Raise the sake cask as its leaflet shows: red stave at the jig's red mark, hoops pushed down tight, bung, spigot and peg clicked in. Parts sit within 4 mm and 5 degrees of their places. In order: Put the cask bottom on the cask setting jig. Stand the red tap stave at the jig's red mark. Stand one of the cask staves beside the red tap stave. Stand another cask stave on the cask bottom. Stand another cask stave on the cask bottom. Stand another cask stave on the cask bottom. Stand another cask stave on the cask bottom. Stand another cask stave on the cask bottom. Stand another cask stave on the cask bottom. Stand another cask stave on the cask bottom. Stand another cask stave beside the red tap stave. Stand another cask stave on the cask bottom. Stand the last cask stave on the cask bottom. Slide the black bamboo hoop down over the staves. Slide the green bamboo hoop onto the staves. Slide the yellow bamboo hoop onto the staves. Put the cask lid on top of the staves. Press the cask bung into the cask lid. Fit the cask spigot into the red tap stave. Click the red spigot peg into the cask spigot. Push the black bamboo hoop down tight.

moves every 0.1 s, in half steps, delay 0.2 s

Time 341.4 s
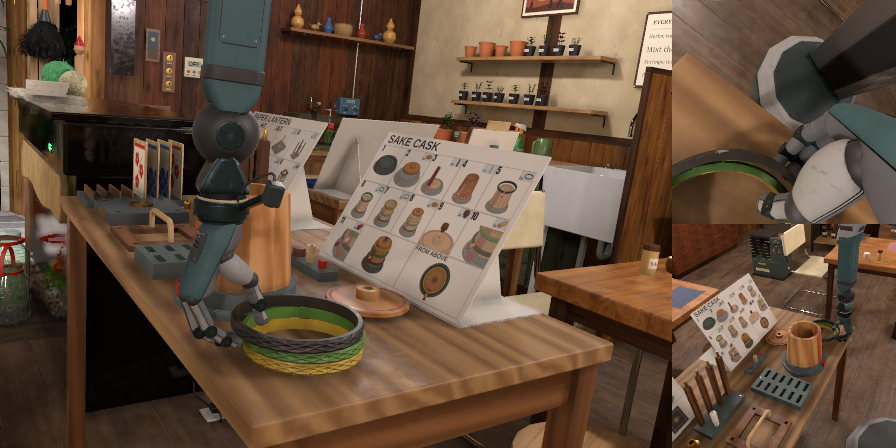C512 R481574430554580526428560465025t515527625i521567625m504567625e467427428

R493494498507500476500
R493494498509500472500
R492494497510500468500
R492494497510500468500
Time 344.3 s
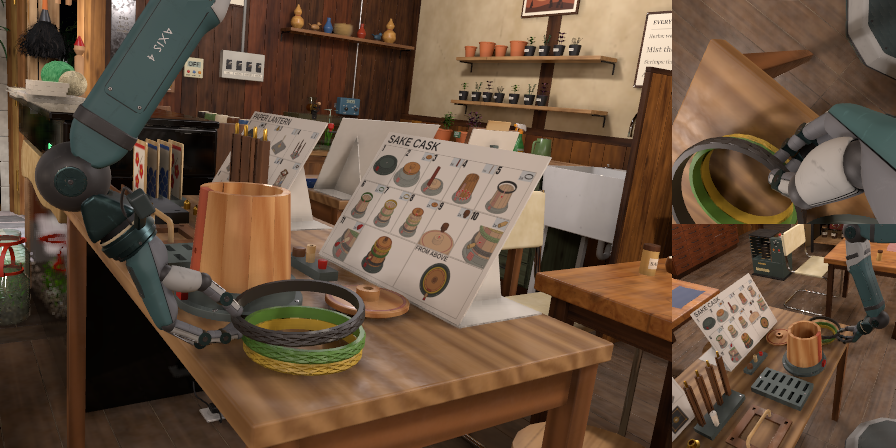C512 R477567429590520538486597483010t517551620i521577627m504574627e468449429

R498396507499496501500
R497386514494492503500
R498386530491486506500
R501398550493480507500
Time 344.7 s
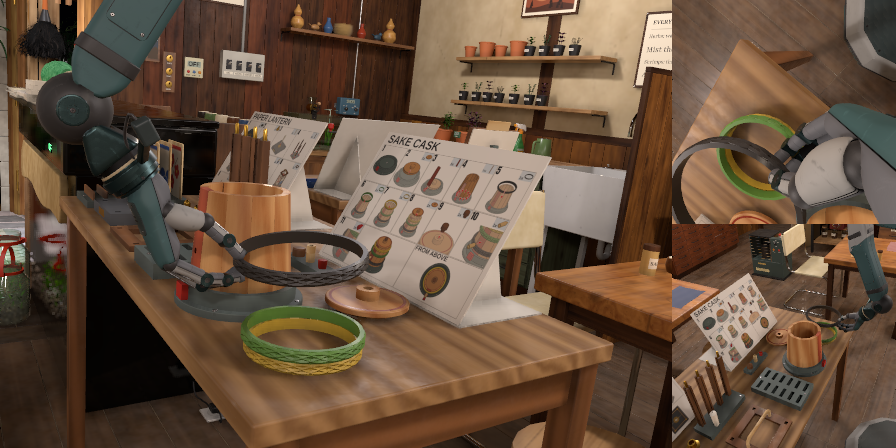C512 R477544431589523541484597480010t517551620i521577627m504574627e465423429

R503428578493474507500
R501458602496470507500
R484480610497470506500
R459490601500470503500
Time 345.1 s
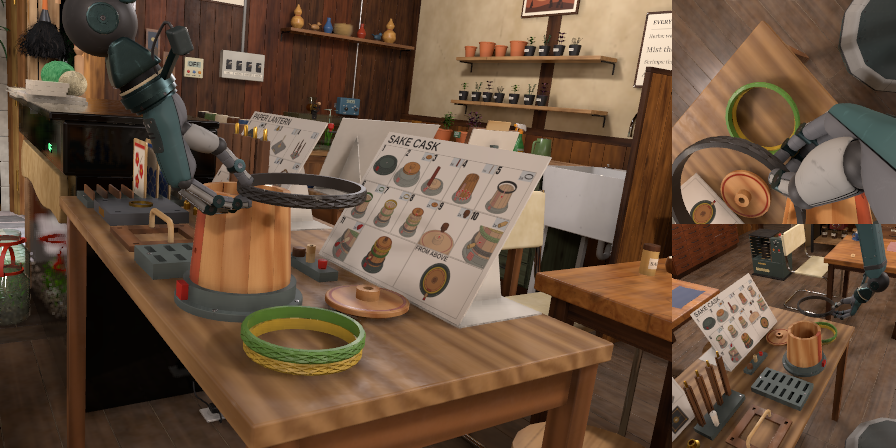C512 R477528447578530554483595472009t517551620i521577627m504574627e452398436

R437490578501470499500
R427490554500474497500
R440500530501480499500
R462510518501488499500
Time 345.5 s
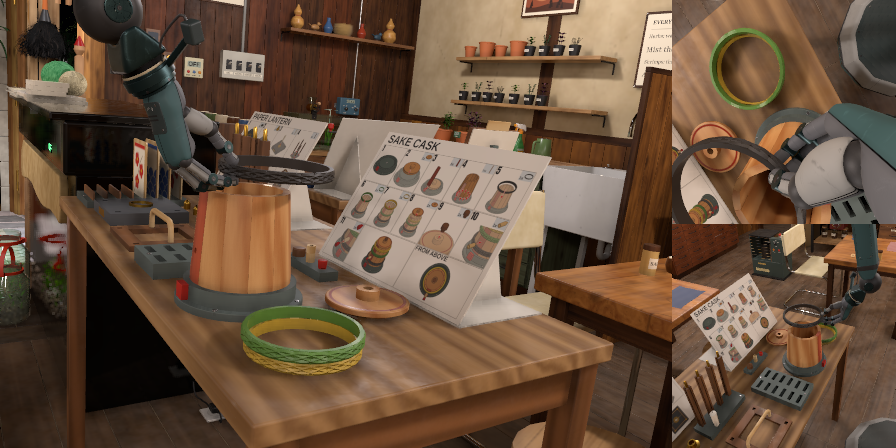C512 R465526464565531569489594469009t517551620i521577627m504574627e443396448

R480510508
hold
hold
hold
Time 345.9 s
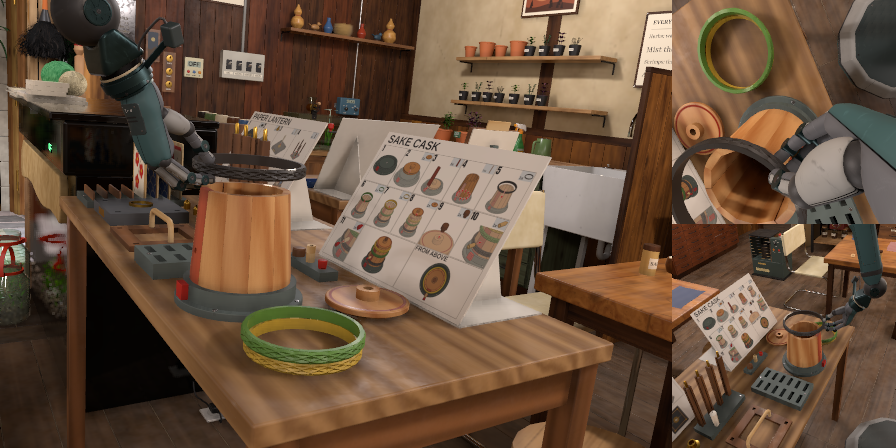C512 R460527466562530573491595469009t517551620i521577627m504574627e441398452

R501512501496496501500
R501528501489492503500
R500540500
R499548499497498500500
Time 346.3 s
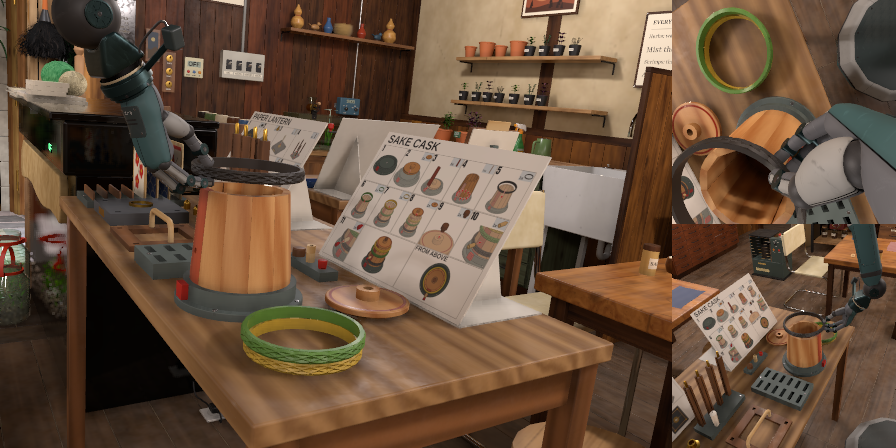C512 R460529467560532573491594466009t517551620i521577627m504574627e442399453

R497558497
R497568497501500499500
R499570499
R500564497
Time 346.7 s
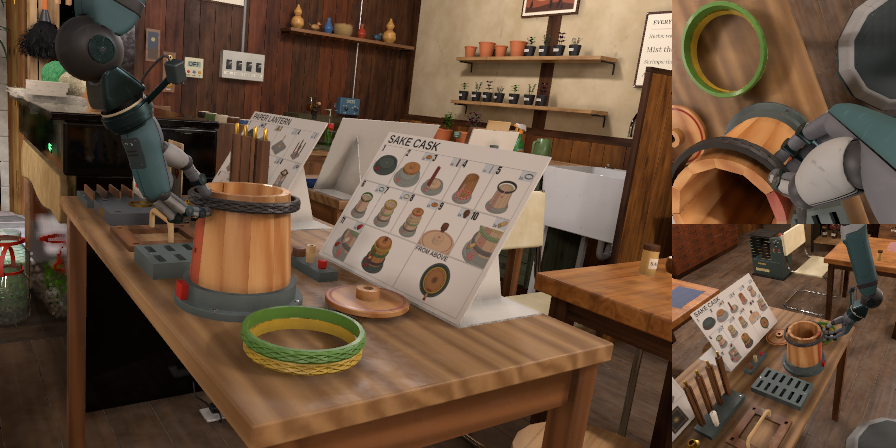C512 R459541466558534574492593464009t517551620i521577627m504574627e445409456

R500548497
R499532499
R500516500
R500504500
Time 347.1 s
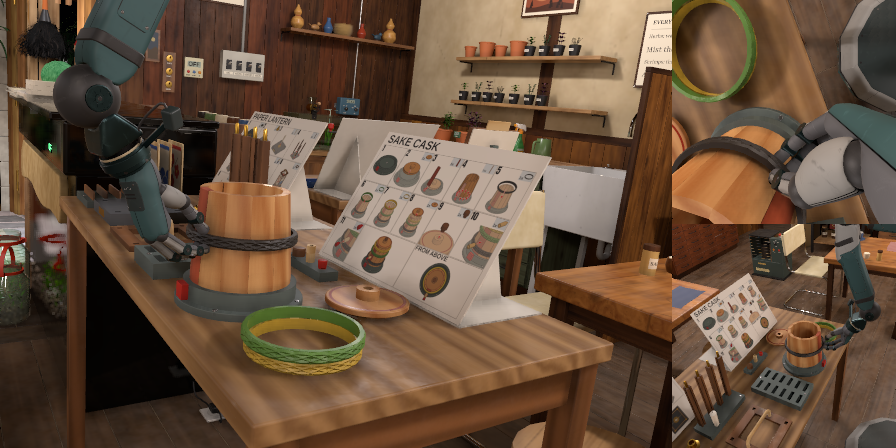C512 R459553466559533574492593464009t517551620i521577627m504574627e449425459

hold
hold
Rt507499500i500503500m500503500
Rt507498499i500506500m500506500
Rt507498499i500507500m500507500
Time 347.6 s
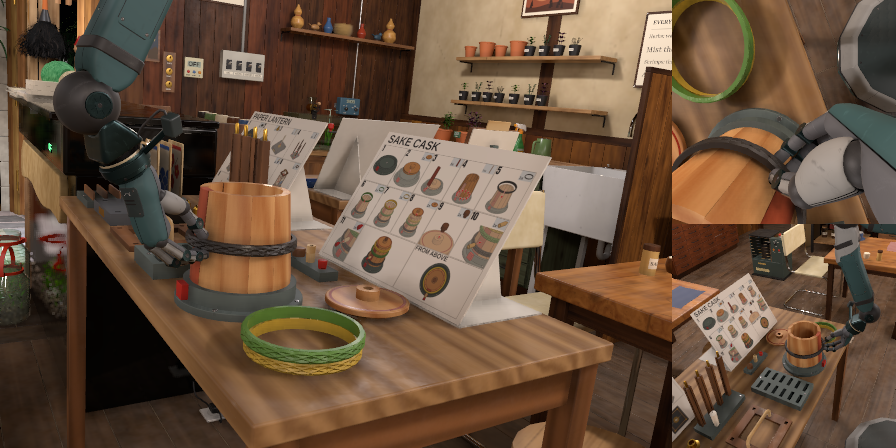C512 R459555466559533574492593464010t517551620i521577627m504575627e449427459

Rt505498499m500504500
Rt505499500i500499500m500499500
Rt505500501i500496500m500497500
Rt505500501m500496500
